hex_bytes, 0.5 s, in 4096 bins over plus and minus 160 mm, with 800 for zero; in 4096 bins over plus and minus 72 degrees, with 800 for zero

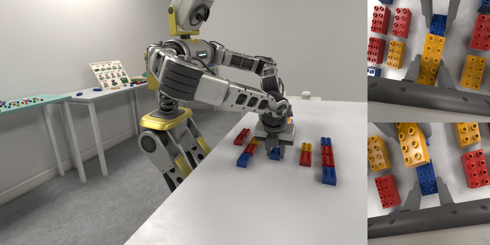R 285 353 681, 22 91 36, 85 0 -53, 31. L 328 333 758, 2 86 -51, -83 30 47, 31. Base. Camera 373, -2 31 95, 100 7 0

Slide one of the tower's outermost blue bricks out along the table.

5AC8036EA800800800FFF7AE81D8A966A7F4747FFF800800800
